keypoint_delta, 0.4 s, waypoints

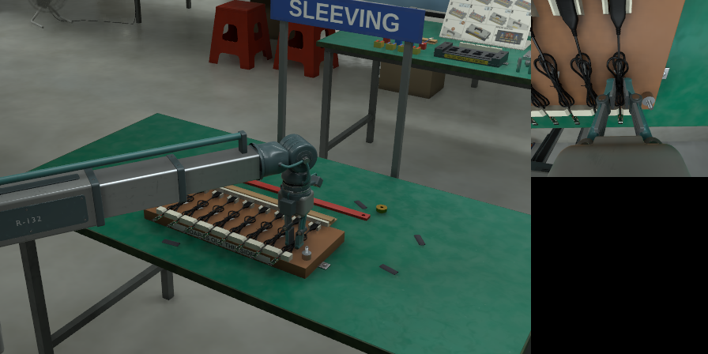R 78 857 1372, 0 100 0, 85 0 -53, 13. Base. Camera 903, 0 45 89, 100 -1 0

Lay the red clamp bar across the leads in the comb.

R500498500491500505509500495 B500500500
